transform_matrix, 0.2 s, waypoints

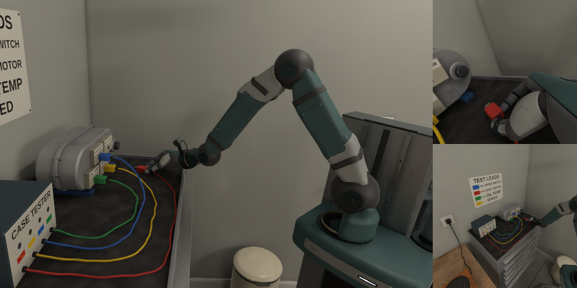R 290 -586 12, 73 -42 -54, -51 -86 -2, 7, tips 16 31 124, 15 63 125, 6 44 68. Base. Camera 785 216 448, -67 -66 -33, -72 69 9
matrix: 0.454 -0.509 0.732 0.290 -0.287 -0.861 -0.420 -0.586 0.843 -0.020 -0.537 0.012; gripper: 0.007; thumb: 0.016 0.031 0.124; index: 0.015 0.063 0.125; middle: 0.006 0.044 0.068
base: 0.000 0.000 0.000

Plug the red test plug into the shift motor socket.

matrix: 0.454 -0.508 0.732 0.290 -0.288 -0.861 -0.420 -0.586 0.843 -0.020 -0.537 0.012; gripper: 0.003; thumb: 0.016 0.034 0.124; index: 0.015 0.061 0.124; middle: 0.006 0.044 0.067
